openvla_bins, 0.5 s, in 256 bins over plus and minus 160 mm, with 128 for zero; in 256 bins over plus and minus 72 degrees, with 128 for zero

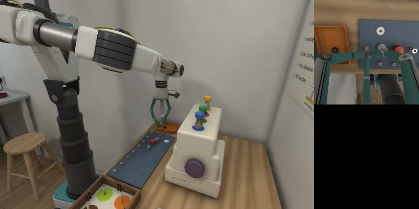R 20 102 885, 0 93 36, -81 21 -55, 12, tips 0 -12 198, 11 7 199, -11 6 199. Base. Camera 500, 1 -93 -36

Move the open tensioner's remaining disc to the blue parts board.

127 162 141 128 128 128 0 128 129 127 128 128 128 128 128 128 128 128 128
